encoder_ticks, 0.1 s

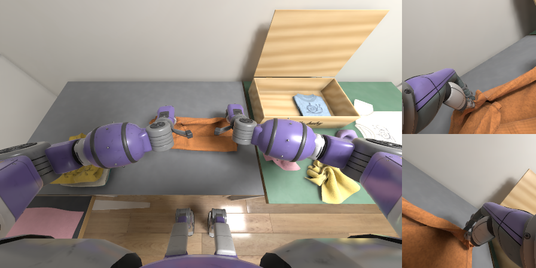R joints 59 43 -81 109 -9 -68 89, 489 -132 43, 28 -2 -96, 96 -7 28, 0, tips 16 45 122, 23 57 126, 4 52 124, -12 49 122. L joints 57 43 -79 119 -9 -82 90, 454 124 74, 28 4 -96, -95 -15 -28, 0, tips 14 -39 125, 22 -51 126, 3 -49 125, -12 -47 122. Torso joints 480. Base. Head 0 62. Camera 125 0 571, 47 0 -88, 0 -100 0
2721,2537,1129,3288,1950,1270,3062,0,16,45,122,23,57,126,4,52,124,-12,49,122,2695,2536,1149,3403,1942,1118,3069,0,14,-39,125,22,-51,126,3,-49,125,-12,-47,122,480,0,0,2048,2048,2754

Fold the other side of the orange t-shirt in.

2707,2536,1124,3284,1913,1274,3081,0,19,70,109,19,37,117,4,45,120,-12,49,122,2671,2511,1131,3385,1886,1071,3114,0,20,-76,107,19,-29,116,5,-41,120,-12,-48,122,480,0,0,2048,2047,2754
